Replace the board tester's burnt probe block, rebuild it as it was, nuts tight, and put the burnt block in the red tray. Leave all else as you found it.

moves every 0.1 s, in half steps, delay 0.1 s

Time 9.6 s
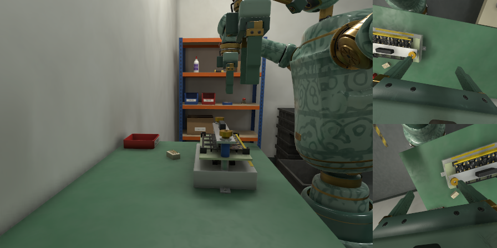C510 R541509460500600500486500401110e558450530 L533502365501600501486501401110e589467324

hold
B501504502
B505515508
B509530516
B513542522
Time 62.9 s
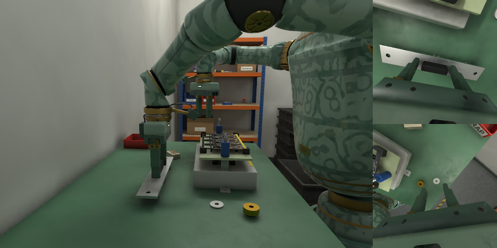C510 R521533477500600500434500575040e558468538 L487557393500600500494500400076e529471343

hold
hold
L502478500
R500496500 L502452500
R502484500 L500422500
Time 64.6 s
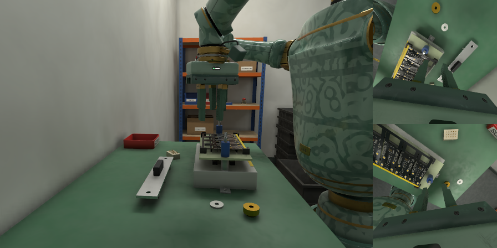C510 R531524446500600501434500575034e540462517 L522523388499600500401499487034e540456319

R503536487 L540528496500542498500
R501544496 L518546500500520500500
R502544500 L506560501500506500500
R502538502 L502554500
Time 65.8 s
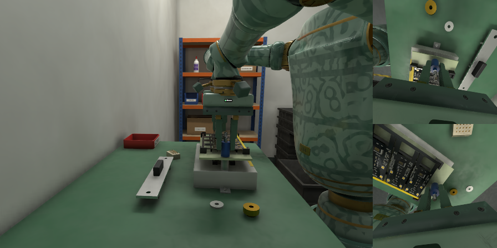C510 R531540444500600500434500575020e538471515 L528540388500600500400500506020e538469318

hold
R500500500500500502494 L500498500500500500494
hold
hold
hold
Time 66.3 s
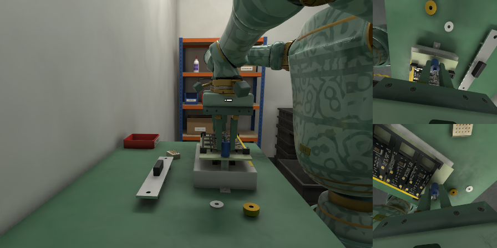C510 R531540444500600500434500575020e538471515 L527540388500600500400500506020e538469318

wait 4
R500490500 L502490500
R500476500 L502476500
R500458502 L502458500
R500446500500500500500 L502448500
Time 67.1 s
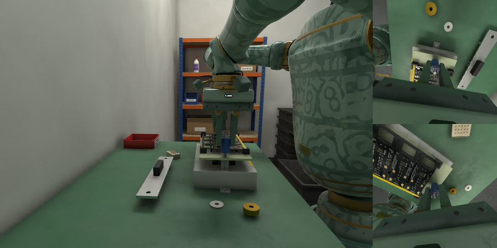C510 R531535444500600500434500575020e538468515 L527535388500600500400500506020e538465318

R500442500 L500442500
R498442502 L500442500
R494446509 L492448491
R486456521 L482458481
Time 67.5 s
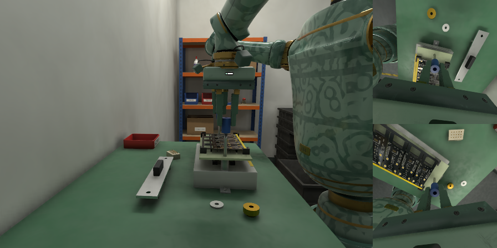C510 R531523445500600500434500575020e540462516 L527523387500600500400500506020e541458317

R470474545 L459474461
R456490566 L439490443
R446502578 L424500430
R445512581 L422508426
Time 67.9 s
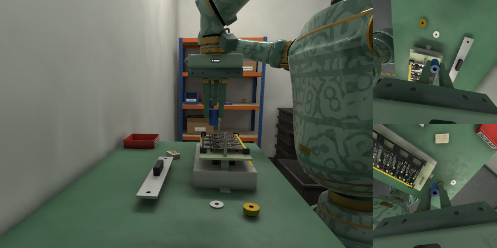C510 R522520458500600500434500575020e547460526 L515520376500600500400500506020e545459310

R454532566 L434526436
R467554550 L452550453
R481580528 L470578471
R492600512 L485600487
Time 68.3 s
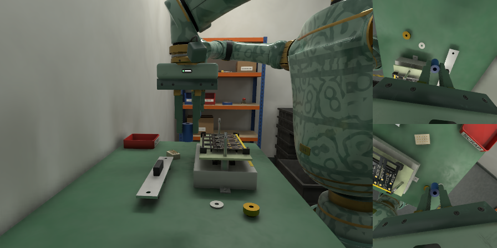C510 R514531469500600500434500575020e550466531 L503531365500600500400500506020e546468307

R501608504e489548494 L495612497
R502604500 L500612502
R502584500 L502592502
R502562500 L502568502
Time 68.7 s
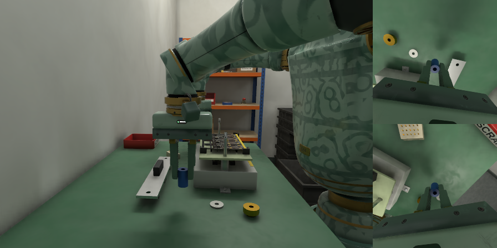C510 R514553470500600501434500575020e548477529 L503553364500600500400500506020e544481308

R502538500 L502542502
R502522500 L502524502
L502510502
R502502500
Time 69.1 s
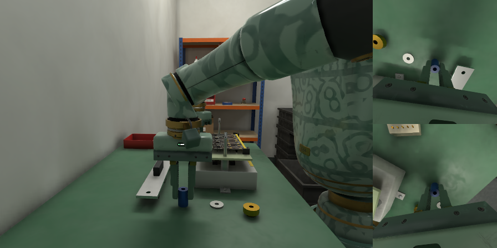C510 R514559470500600500434500575020e547480529 L503560364500600500400500507020e544485309

hold
hold
R502502500500500500513 L500500500500500500513
hold
hold
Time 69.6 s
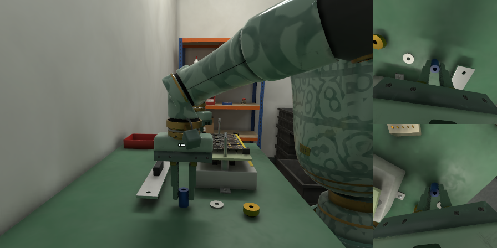C510 R514559470500600500434499575033e547480529 L503560364500600500400500507033e544485309

hold
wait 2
R502488500 L502492500
R502472500 L502484500
R500446500 L502472500
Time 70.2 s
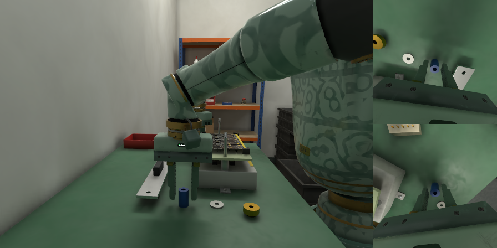C510 R514557470500600500434499575033e548479529 L503559364500600500400500507033e544484308

R500422502500502500500 L500456500
R505410505500514498500 L500424500
R510412508500528498497 L502398502e503438495
R515432515500548500500 L508388509
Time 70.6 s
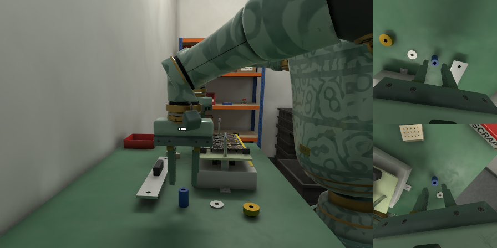C510 R514541470500600500440500580033e551470532 L503546364499600500400499506033e545475307

R521458522500566500500 L514394520500500500540
R523480524500574500500 L529420541500500502540
R521494524502572500500 L543446563501500504540
R518500519502554500500 L556472583499500506540
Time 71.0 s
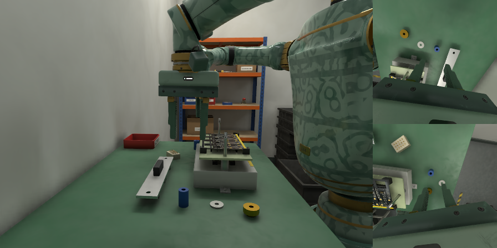C510 R519533475500600500485500599030e556470537 L507526371498600500400498506073e544464309

R513500512500534500500 L564490595500500508500
R505500505500516500500 L569500600502500510500
L569500600502500508500
L567502597502500508500
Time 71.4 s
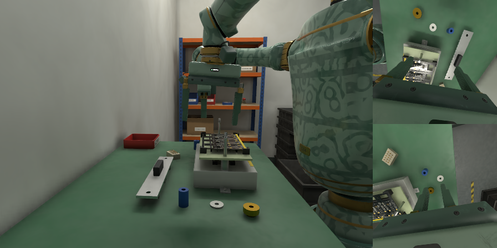C510 R521533477500600500507500600030e558471538 L521524391491600500401491506103e537458324

L561506588502500508500
L544524565
L529544541502502502500
L512560520
